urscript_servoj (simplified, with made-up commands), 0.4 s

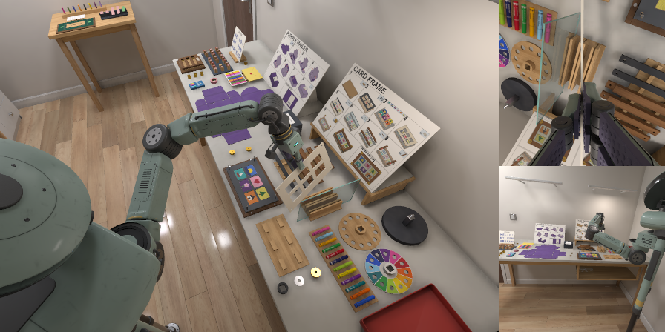R joints -26 106 71 91 -110 -83 -46, 716 -289 224, 9 -41 -91, 44 83 -33, 1. Torso joints 617. Base. Camera 140 -405 920, 56 30 -77, 43 -90 -4
servoj([-0.4560, 1.8560, 1.2413, 1.5912, -1.9257, -1.4496, -0.7981])
rq_move(252)
set_torso([0.617])
set_base([0.000, 0.000, 0.0000])

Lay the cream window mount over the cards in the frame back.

servoj([-0.7209, 1.7127, 1.1832, 1.8705, -1.8696, -1.2307, -0.9637])
rq_move(254)
set_torso([0.618])
